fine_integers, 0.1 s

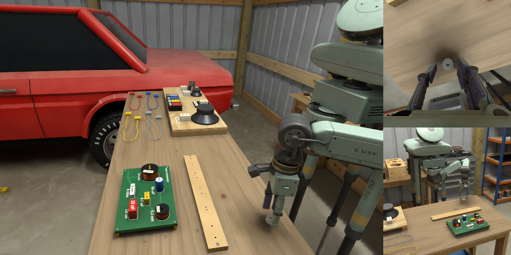R 479 182 46, 0 0 -100, -34 -94 0, 46. Base. Camera 789 582 512, -17 -88 -44, -98 17 3
47875,18243,4551,30924,-5379,39,4639,0,0,0

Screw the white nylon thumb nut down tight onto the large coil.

47782,18136,4151,30926,-5383,40,4636,-10,1,0
